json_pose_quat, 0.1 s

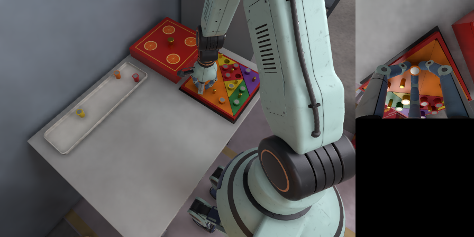R 326 -229 818, 0 0 -100, 41 -91 0, 20, tips 0 -18 146, 16 9 146, -16 9 146. Base. Camera 84 231 1514, 30 -37 -88, -79 -61 -1
{"arm": {"position": [0.326, -0.229, 0.818], "rotation": [0.000, -0.978, -0.207, -0.002], "gripper": 0.020, "thumb": [0.000, -0.018, 0.146], "index": [0.016, 0.009, 0.146], "middle": [-0.016, 0.009, 0.146]}, "base": [0.000, 0.000, 0.000]}

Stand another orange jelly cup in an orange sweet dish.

{"arm": {"position": [0.326, -0.229, 0.820], "gripper": 0.025, "thumb": [0.000, -0.021, 0.146], "index": [0.019, 0.011, 0.146], "middle": [-0.019, 0.011, 0.146]}}
